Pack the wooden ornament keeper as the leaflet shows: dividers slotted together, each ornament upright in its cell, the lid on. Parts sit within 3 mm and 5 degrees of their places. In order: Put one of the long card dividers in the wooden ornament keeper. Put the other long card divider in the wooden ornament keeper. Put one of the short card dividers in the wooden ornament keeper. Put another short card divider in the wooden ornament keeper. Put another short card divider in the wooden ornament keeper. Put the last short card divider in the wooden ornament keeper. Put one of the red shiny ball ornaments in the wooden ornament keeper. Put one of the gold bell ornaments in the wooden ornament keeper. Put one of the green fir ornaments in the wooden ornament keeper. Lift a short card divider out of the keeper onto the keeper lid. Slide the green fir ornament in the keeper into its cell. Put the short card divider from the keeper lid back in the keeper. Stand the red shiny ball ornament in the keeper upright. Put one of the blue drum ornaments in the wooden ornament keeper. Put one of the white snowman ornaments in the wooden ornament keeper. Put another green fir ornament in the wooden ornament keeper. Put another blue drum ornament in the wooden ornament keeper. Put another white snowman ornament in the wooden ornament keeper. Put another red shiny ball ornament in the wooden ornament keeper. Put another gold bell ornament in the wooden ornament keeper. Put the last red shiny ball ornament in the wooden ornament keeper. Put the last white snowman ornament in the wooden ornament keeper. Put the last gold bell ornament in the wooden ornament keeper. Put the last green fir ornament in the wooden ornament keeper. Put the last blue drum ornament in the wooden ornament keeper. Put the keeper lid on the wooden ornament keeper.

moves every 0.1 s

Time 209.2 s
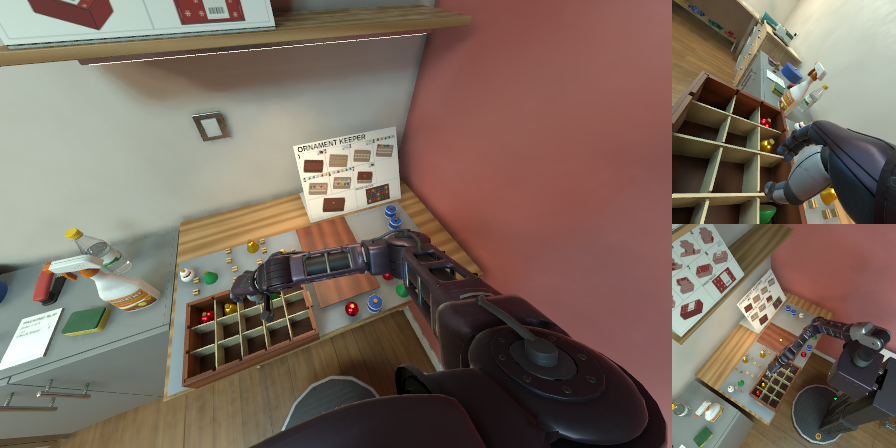C550 R443643305490599502402490518035t513517605i520565606m505564606r492534555l482533550e536596309 E480550

R513503486500467502500t500502500i500495500m500496500
R512504488499469502500t501512497i499492498m500494498r500500499l500500499
R510505490499471502500t500504500i500494500m500495500r500500501l500500501
R507509494500480502500m500496500r500500501l500500501
R503514496500491501500t501511497i500494499m500494498r500500499l500500499
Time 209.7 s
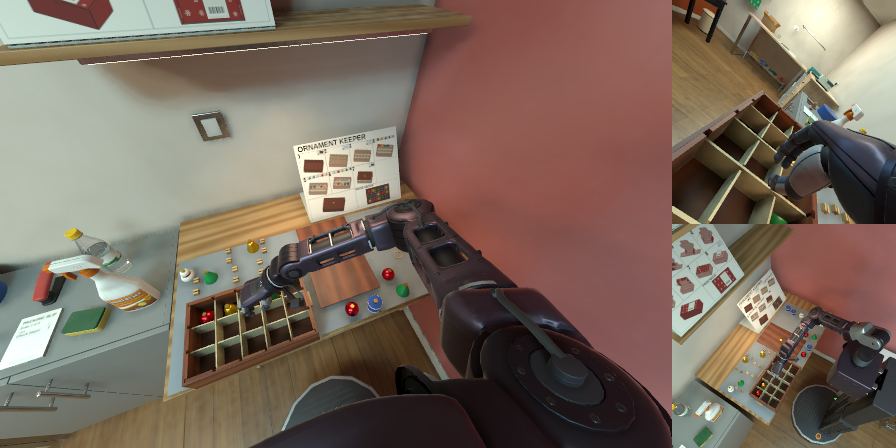C550 R449646299486599496406486468015t513526604i520553606m505553605r492534556l482533550e537582317 E480550

R501512497t499500500i500499500m500499500r500500499l500500499
R500506497t499497501m500501501r499500500l501500500
Rr500500501l500500501
Rr500500501
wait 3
R500506500
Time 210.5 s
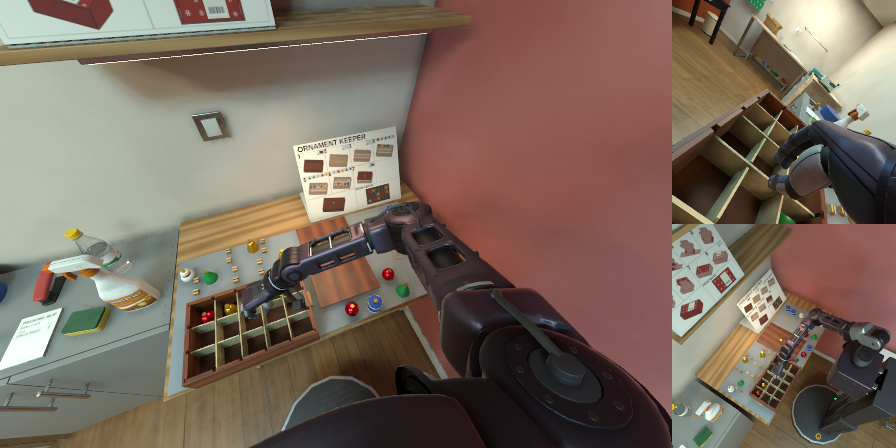C550 R449649299487599495406486468015t512525605i520553606m505553605r492534556l482533550e536583317 E480550

R500511500
R500513500
R500512499
R500512499
R499511499
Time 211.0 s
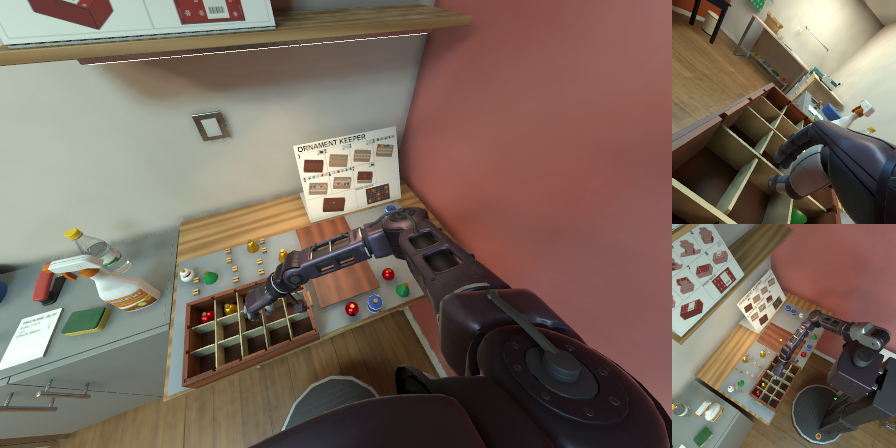C550 R449655299487599495407486467015t512525605i520553606m505553605r492534556l482533550e535586315 E480550

R499510499
R499509499
R500506499
hold
hold
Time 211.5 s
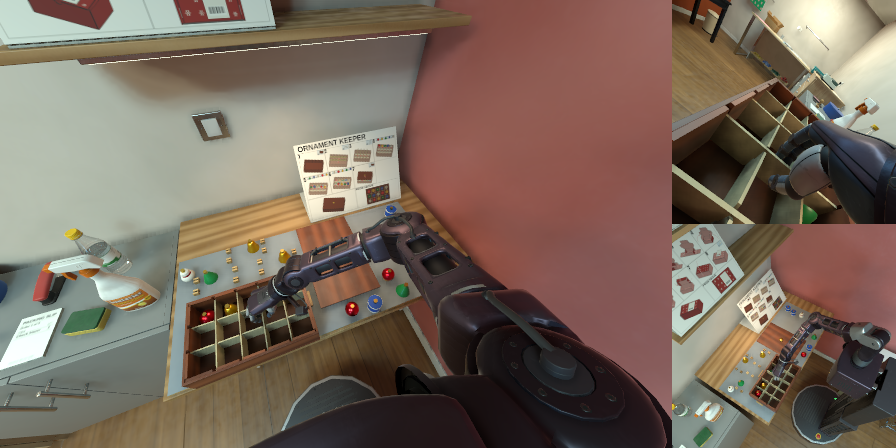C550 R449659299487599495406486468015t512525605i520553606m505553605r492534556l482533550e535588314 E480550

hold
Rt500507500i500494500m500494500
hold
Rt500507500i500493500m500494500
Rt500507500i500493500m500494500
Rt500505499i500495499
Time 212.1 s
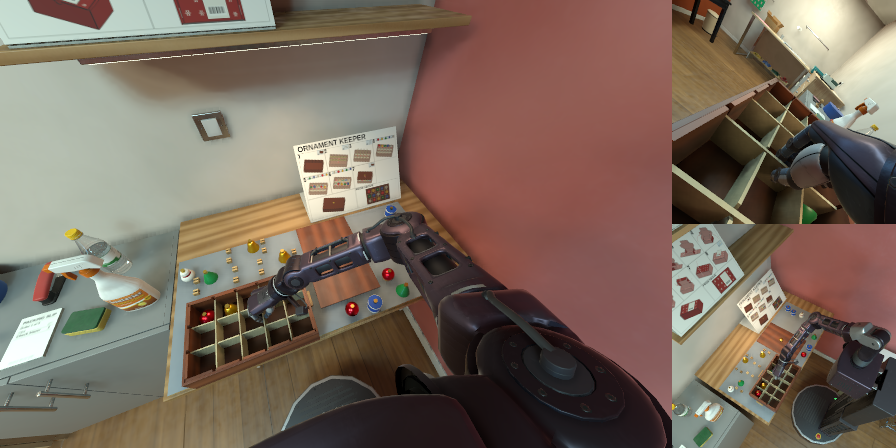C550 R449658299487599495406486468000t512533606i520545606m506546606r492534556l482533550e535588314 E480550

R499500499t502516493i498492496m499493496r500500499l501500499
Rt505530482i496486492m498487490r500500497l501500498
Rt507538473i495481489m498482487
Rt506536475l501500498
R499499499i495479489r500500498l501500498
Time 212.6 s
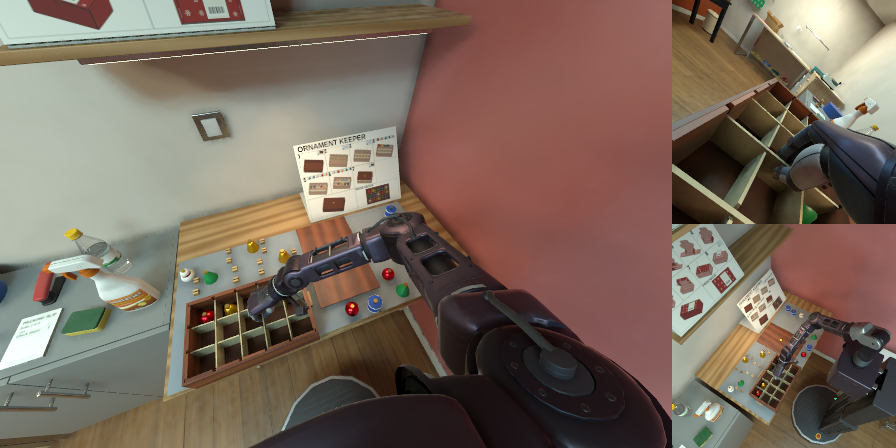C550 R449659299487599495406486468000t512536603i520545605m506545605r492534553l483533548e535588314 E480550

R499496499m498481488r500500498
R499493499t507535477m498481488r500500498l500500498
R499490499
R500488499t507535476r500500498l500500498
R500484499
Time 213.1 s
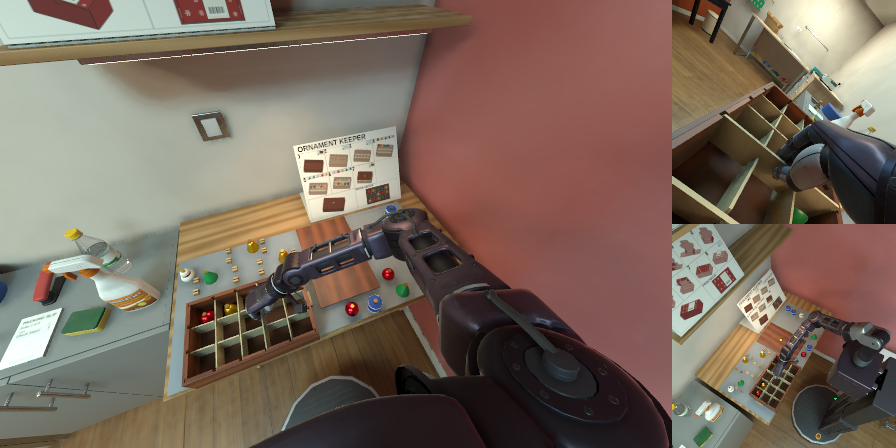C550 R449654299487599495406486468000t512536604i520545605m505545605r492533550l483533545e536586315 E480550

R499481499500500499500
R499479499r500501498l500501499
R499479499e502486506
R500479499
R499480499500499500500
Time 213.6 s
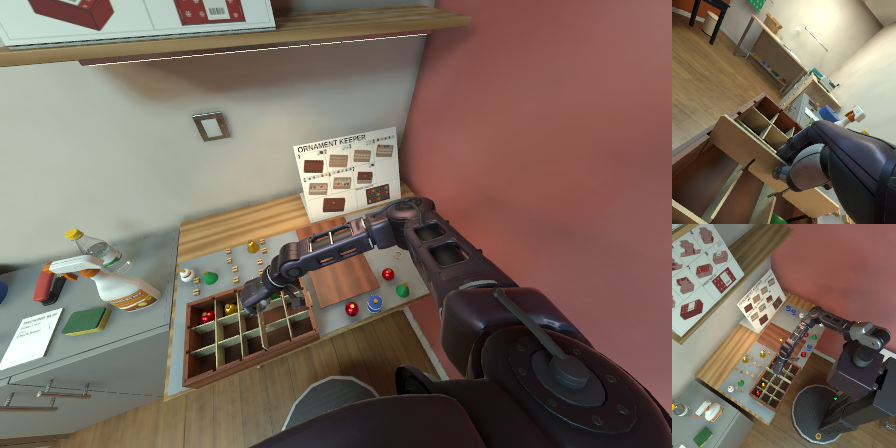C550 R449644299487599496406487468000t512536604i520545605m505545605r492534548l482534544e537581318 E480550

R499481499
R499483499r499501499l500501499
hold
R499496499
hold
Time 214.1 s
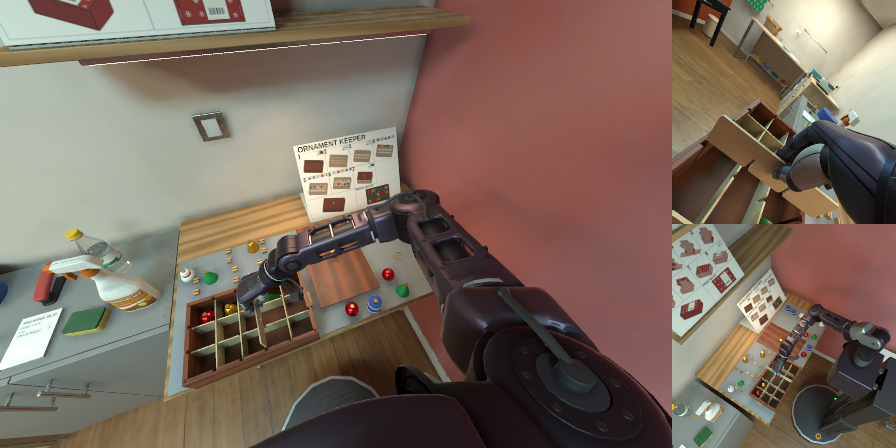C550 R449639299487599496407486467000t512536604i520544605m505545605r491535547l482535543e538578319 E480550

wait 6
R500501498
hold
hold
R499500499
hold
hold
R506500505
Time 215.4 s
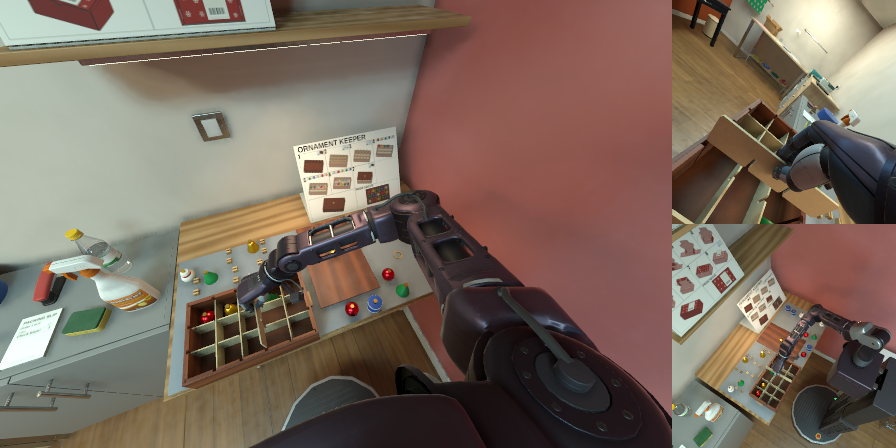C550 R449639299487599495407486467000t512536604i520544605m505545605r491535547l482535543e538578319 E480550

R515500513
R527500525
R537501534
R545501541499500501500
R549501544
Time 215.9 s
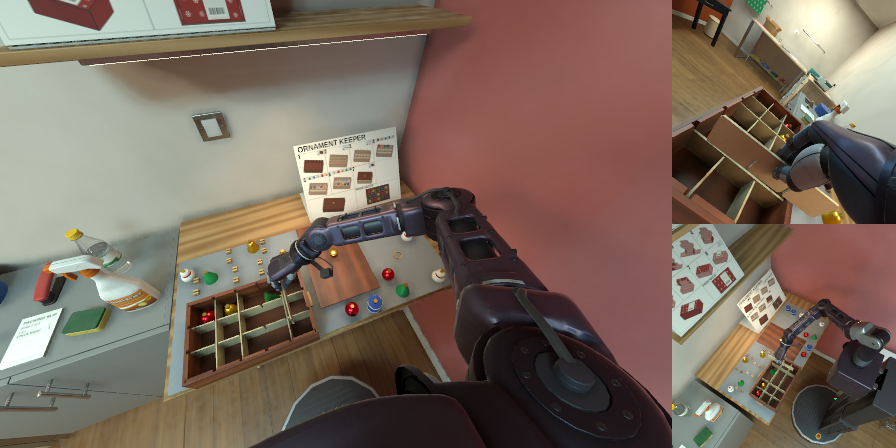C550 R467640315486599495407485467000t512536604i520544605m505545605r491535547l482535543e552575318 E480550

R548501543499500500500
R545503541499500500500
R536507533
R527511525t507535478i494479488r500501500e509504495
R518516517500500500500e502506497
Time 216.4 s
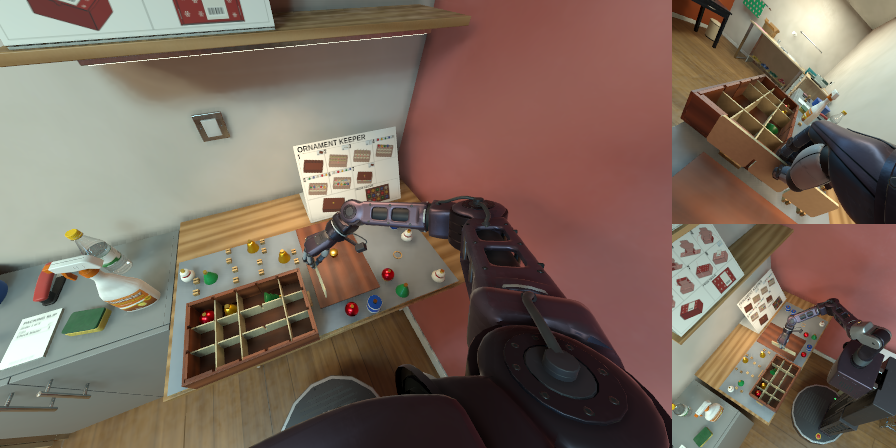C550 R485643332486599493407484467000t512536604i520544605m505545605r491535547l482535543e564578313 E480550

R513520512
R508523507
R505524504
R502522501
R500519500
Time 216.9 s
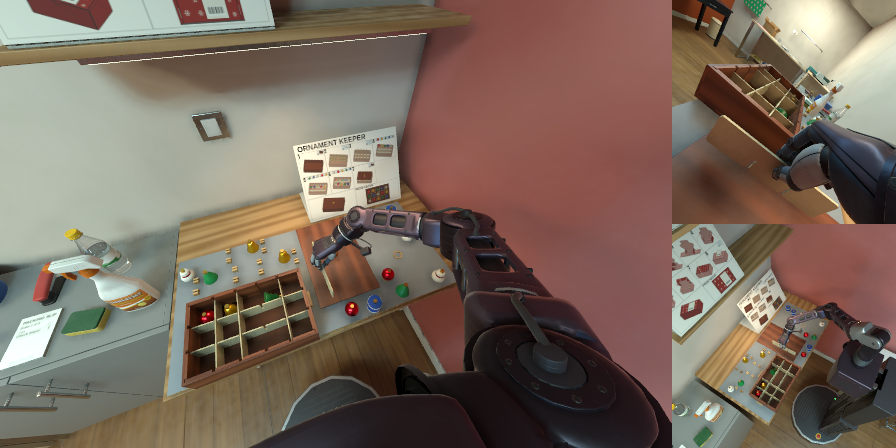C550 R489654335485599493407484468000t512535604i520544605m505545605r491536547l482535543e561584311 E480550

R500511499
hold
hold
hold
R499500499
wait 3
R500501499
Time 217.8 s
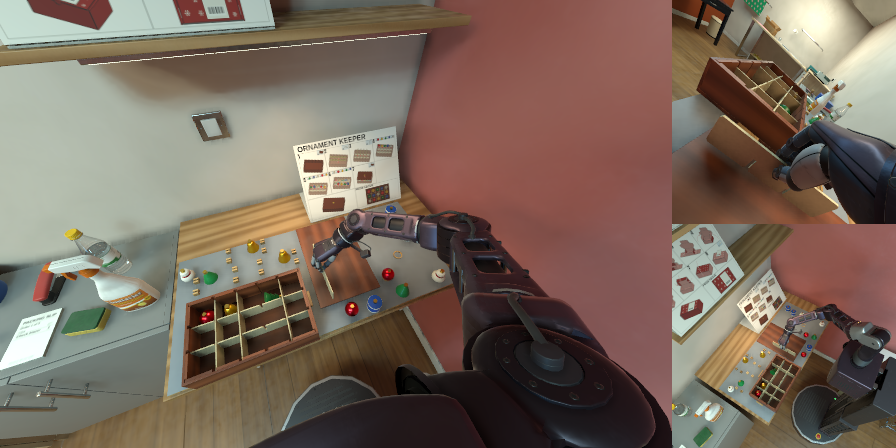C550 R489656335486599493407484468000t512535604i520544605m505545605r491536547l482535543e560586311 E480550

R500503499
R499503499
R499503499
hold
hold
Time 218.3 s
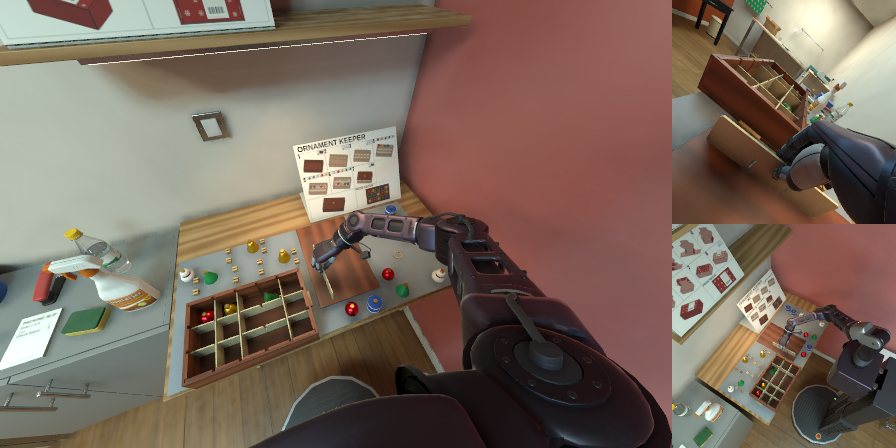C550 R489658335486599493407484468000t512535604i520544605m505545605r491536547l482535543e560587311 E480550

hold
Rt503520491i497489495m499490495
Rt501500500i500499500m500499500
Rt500498500i500502500m500502500
Rt500497500i500504500m500504500
Rt500495499i500505499m500505499r500500501l500500501
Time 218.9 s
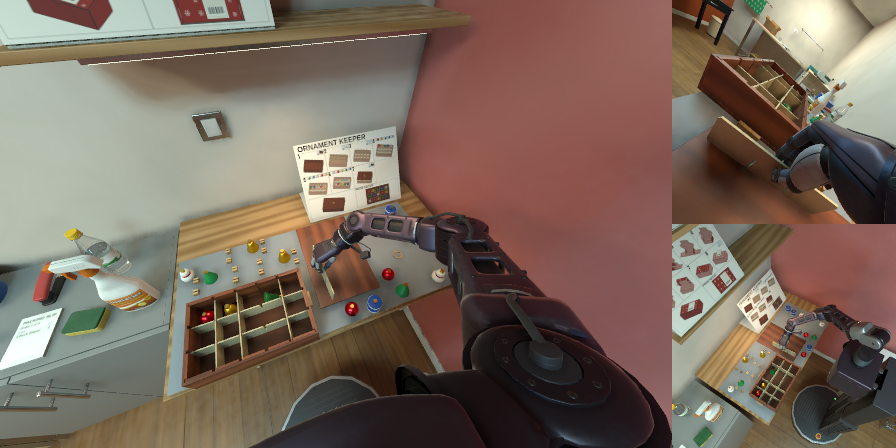C550 R489658335486599493407484468002t512532604i520546606m505547605r491536547l482535543e560587311 E480550

Ri500505500m500504500r500497503l500499504
Rt501497500i500503500m500501500r500498505
Rr500499503l500499502
Rr500500502l501499503
Rr500499502
Rr500500502
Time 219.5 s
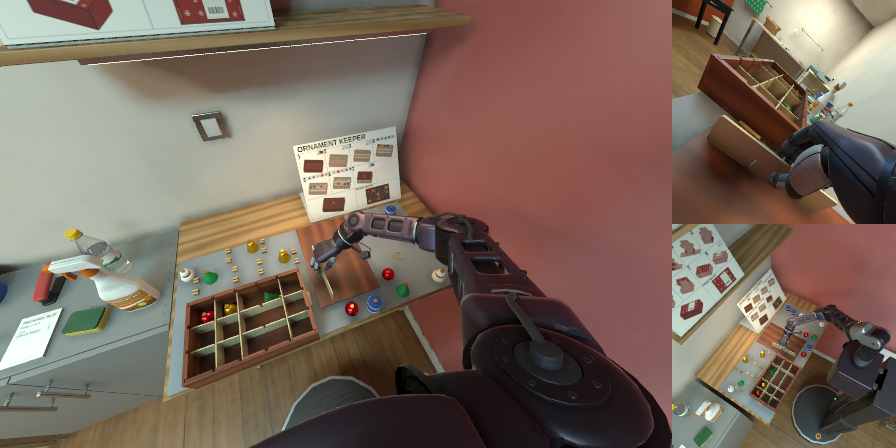C550 R489658335486599493407484468010t513528604i520551605m505550605r492533553l482533548e560587311 E480550

Rr500500502l500500502
hold
Rr500500502
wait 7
R498497499t500496500i500503500m500504500
R497494498
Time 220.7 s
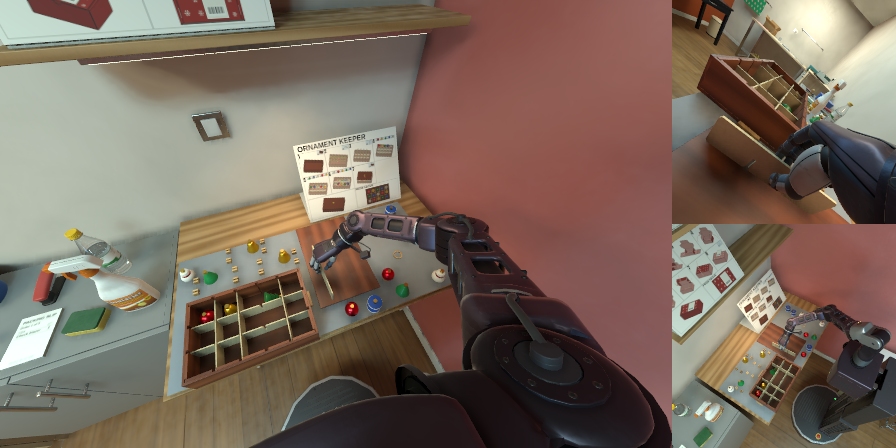C550 R489657335486599493407484468012t513527604i520552605m505551605r492533556l482533550e560586311 E480550

R497487498
R498481499
R499474499e509483505
R500470499e511480505
R500472499
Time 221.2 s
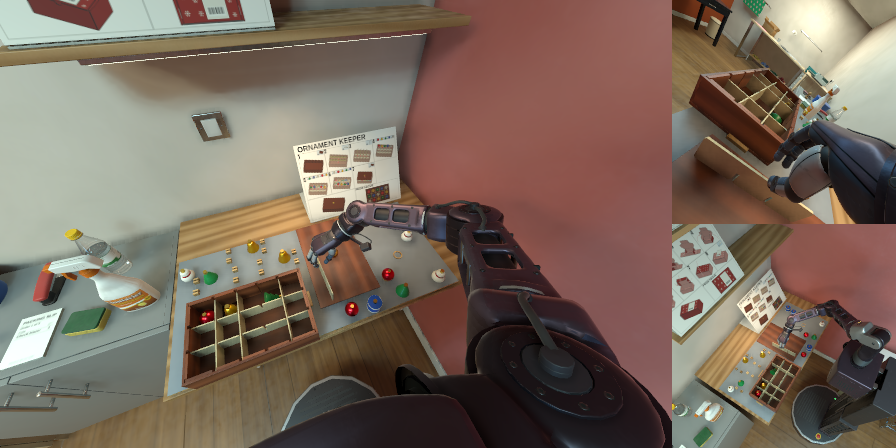C550 R488646335486599494407484468018t513524604i520554605m505554605r492533556l482533550e563580313 E480550

R499479499
R499488499
R499495499
hold
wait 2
Rt500499501i500502501
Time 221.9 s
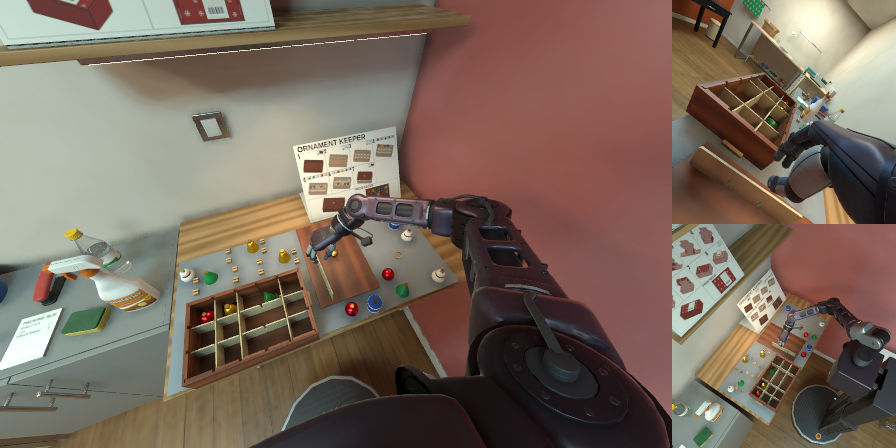C550 R488642335486599493407484468018t513524604i520554605m505554605r492533556l482533550e565577313 E480550

Rt500492502i499511502m500495497
Rt500480502i497523502m499485481
Rt500471499i494529498m500483467
Rt500474497i494523496m499490469
Rm500498480
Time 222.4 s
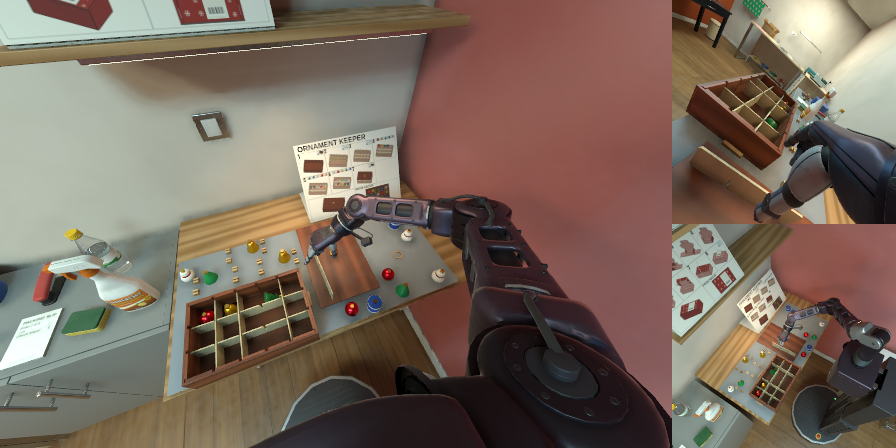C550 R488642335486599493407484468052t513496605i515584605m504536573r492533556l482533550e565577313 E480550

Rm501499492
Rm501500495
Ri499500500
R495500496500505499500t500516501i499489501
R488500492499514497500t500516501m500500499
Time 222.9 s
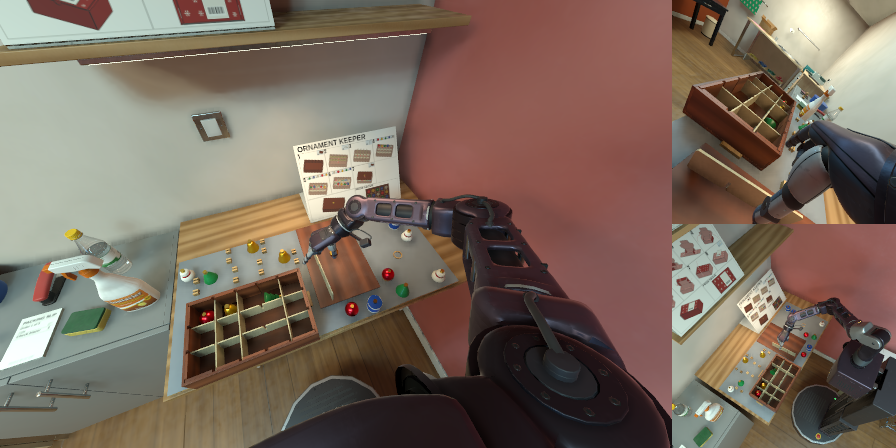C550 R487642335486599493405485472048t513498605i513582605m505537563r492533556l482533550e565577313 E480550

R482499489499520496500t500513500i500487500
R480499488499522497500t500510500i500487500
R480499488499523497500t500514500i500487500e492481510
R480499487499522497500t500513500i500487500e490482510
R480499487499521498500t500510500i500488500e492497504
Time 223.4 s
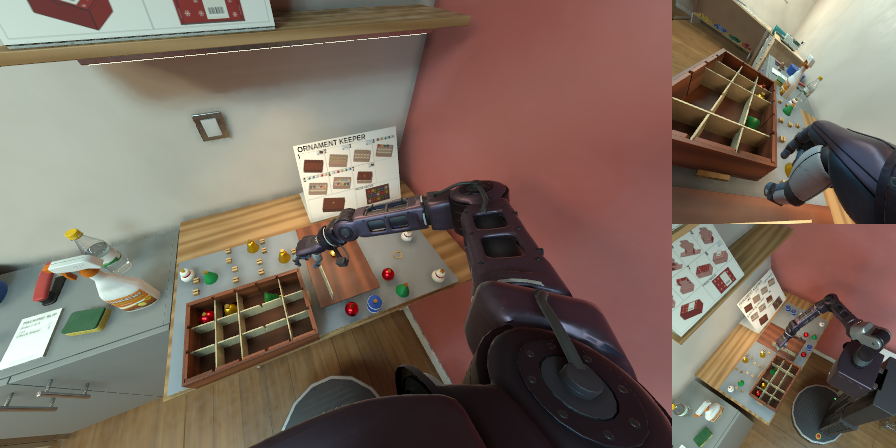C550 R478642329490599496401491509019t513518605i513562605m505536563r492533556l482533550e563570317 E480550

R480499487499521498500t500508500i500489500
R480500488499523497500t500509500i501489500
R476499487499528496500t500502499i500497499
R472499485499532495500t501515495i502485495m500500498r500501498l500500499
R470499485499534495500t500504500i500497500m500501500r500501500l501500500
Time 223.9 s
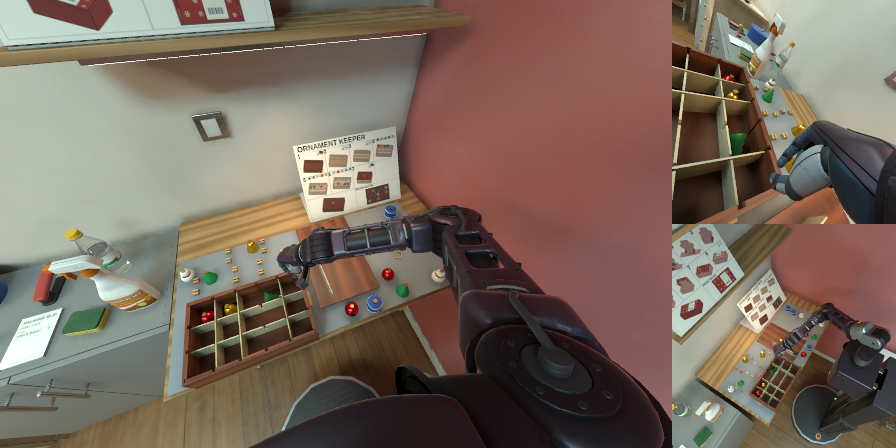C550 R466642323496600496415498553000t513531603i514545603m505537562r492534555l482533550e556583314 E480550

R469499484499535495500t501513496i502488496m500500499r500500499l500500499e457529494
R470500484499534495500t503523488i504479488m500500497r500500498l500500498e450524494
R472500483499532495500t500499501i500502501m500500501r500500501l500500501e446507500
R475503484499529495500m500500499r500500499l500500499e440473515
R482506490500523496500t500494503i499506503m500500502r500500502l500500501e443452521
